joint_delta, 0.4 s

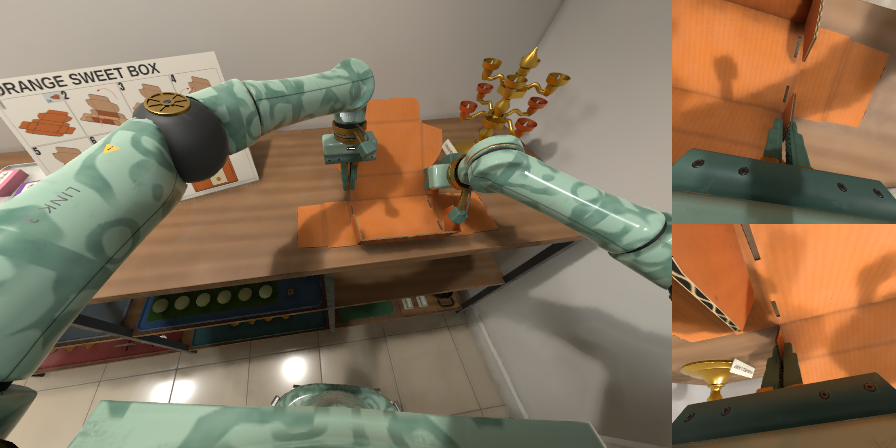R joints 71 49 -65 109 64 -82 74, 619 -226 48, 63 9 -77, -14 99 0, 2. L joints 104 -5 -101 42 139 -105 89, 597 -15 55, -14 -3 -99, -16 99 -1, 7. Torso joints 221. Base. Head 2 54. Camera 191 2 445, 59 2 -81, 3 -100 0

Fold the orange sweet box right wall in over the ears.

R495500498496495508495498 L497496500490500498496493 B500500500 E500500
